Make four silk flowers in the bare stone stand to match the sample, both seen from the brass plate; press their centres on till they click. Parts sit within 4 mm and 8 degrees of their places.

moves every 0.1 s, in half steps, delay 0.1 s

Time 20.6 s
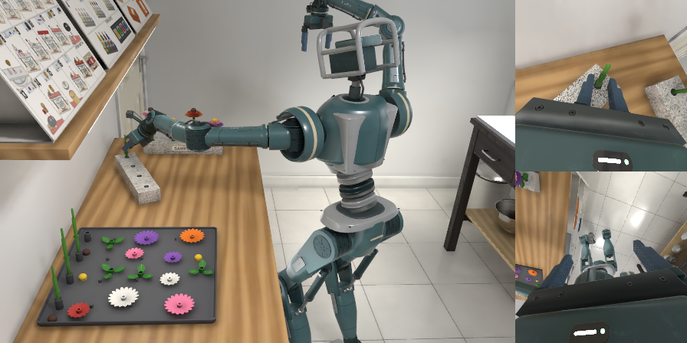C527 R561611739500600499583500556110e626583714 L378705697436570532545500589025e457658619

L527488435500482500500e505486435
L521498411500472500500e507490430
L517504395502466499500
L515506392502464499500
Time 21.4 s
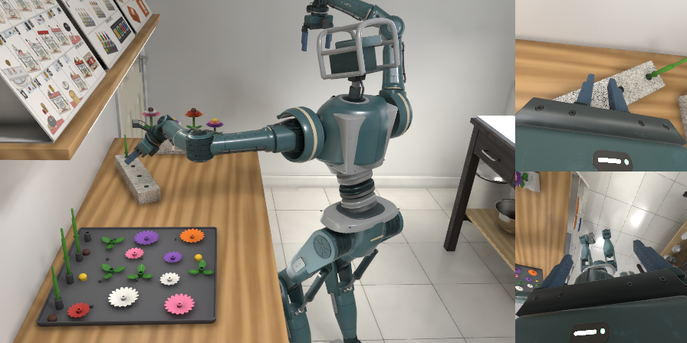C527 R561611739500600499583500556110e626583714 L387703661429570506508500600025e461655591

L515508392498464501500
L516508393499464498500
L516506393499464498500
L515506392500464500500
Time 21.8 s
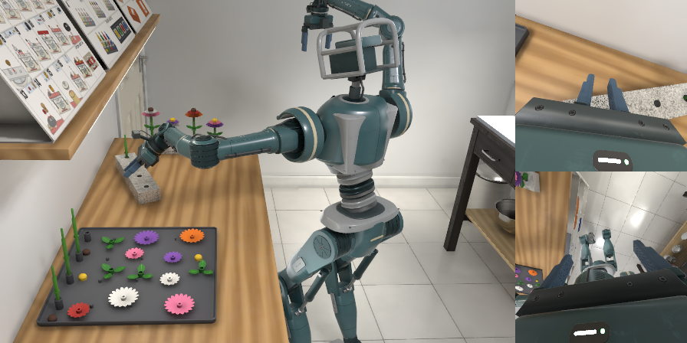C527 R561611739500600499583500556110e626583714 L390705637430570486481500598025e466654580

L516506393500464500500
L518506393500464500500
L518508393500464500500
L516508393499464498500
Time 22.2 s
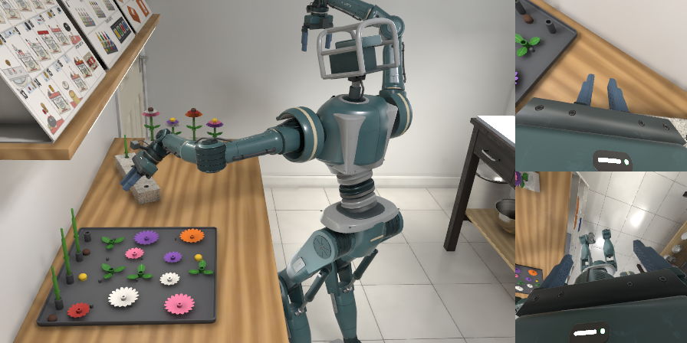C527 R561611739500600499583500556110e626583714 L393706614436570468455500589025e472653571

Re500498500 L516506393499464498500e524500470
L518506393500464500500
L518506393500464500500
L518508393498464501500
